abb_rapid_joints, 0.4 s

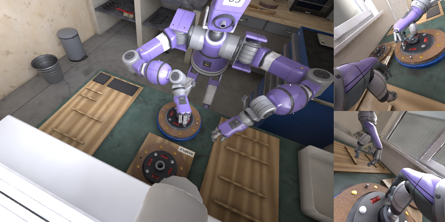R joints 101 40 -74 127 27 -64 58, 521 14 63, 32 21 -93, 78 50 38, 0, tips 21 44 80, 18 46 124, 6 44 74, -10 40 66. L joints 142 65 -108 113 94 -48 1, 521 188 73, 0 0 -100, -69 72 0, 43, tips 14 -18 124, 23 -75 126, 6 -76 126, -10 -40 66. Torso joints 289. Base. Camera 960 51 730, -57 -17 -80, -39 92 7
T_ROB_R: MoveAbsJ [100.6,39.7,-74.1,127.4,27.3,-64.2,57.9], vmax, fine, tool0;
T_ROB_R: g_MoveTo 0.0;
T_ROB_R: Set_thumb [20.8,43.8,80.3];
T_ROB_R: Set_index [17.6,46.4,123.9];
T_ROB_R: Set_middle [6.0,43.6,74.3];
T_ROB_R: Set_ring [-10.2,40.3,66.4];
T_ROB_L: MoveAbsJ [141.7,64.8,-108.2,113.2,94.4,-47.6,1.3], vmax, fine, tool0;
T_ROB_L: g_MoveTo 42.6;
T_ROB_L: Set_thumb [14.4,-18.0,124.3];
T_ROB_L: Set_index [23.3,-75.4,125.6];
T_ROB_L: Set_middle [6.3,-75.9,125.7];
T_ROB_L: Set_ring [-10.1,-40.3,66.0];
Set_torso [289.4];
Set_base [0.0,0.0,0.0];

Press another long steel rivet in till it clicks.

T_ROB_R: MoveAbsJ [98.6,39.6,-75.2,126.3,25.5,-63.2,57.8], vmax, fine, tool0;
T_ROB_R: Set_thumb [20.8,44.3,80.4];
T_ROB_R: Set_index [16.5,48.2,124.2];
T_ROB_R: Set_middle [5.9,43.3,74.0];
T_ROB_R: Set_ring [-9.9,39.7,67.0];
T_ROB_L: MoveAbsJ [141.6,64.5,-108.2,112.8,94.6,-47.6,1.0], vmax, fine, tool0;
T_ROB_L: g_MoveTo 43.2;
T_ROB_L: Set_thumb [14.5,-18.3,124.3];
T_ROB_L: Set_index [23.3,-76.0,125.6];
T_ROB_L: Set_ring [-10.1,-40.3,66.1];
Set_base [0.2,0.1,0.0];
